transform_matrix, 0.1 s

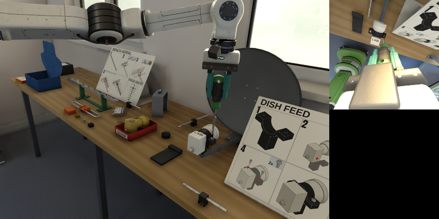R 796 -493 294, 0 0 -100, 39 -92 0, 33. Base. Camera 169 -772 526, 74 55 -39, 61 -79 2
matrix: 0.921 0.390 -0.004 0.796 0.390 -0.921 -0.003 -0.493 -0.005 0.002 -1.000 0.294; gripper: 0.033
base: 0.000 0.000 0.000

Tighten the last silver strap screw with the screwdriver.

matrix: 0.990 -0.139 -0.005 0.796 -0.139 -0.990 -0.001 -0.492 -0.005 0.002 -1.000 0.290; gripper: 0.000
